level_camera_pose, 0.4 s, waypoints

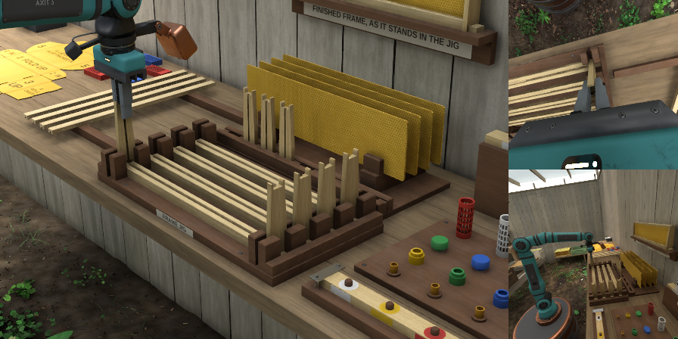R -260 585 1504, 0 100 1, -65 -1 76, 9. Base. Camera 1550, -1 43 90, 100 2 0
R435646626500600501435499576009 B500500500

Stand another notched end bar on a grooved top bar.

R435649626500600500435500576000
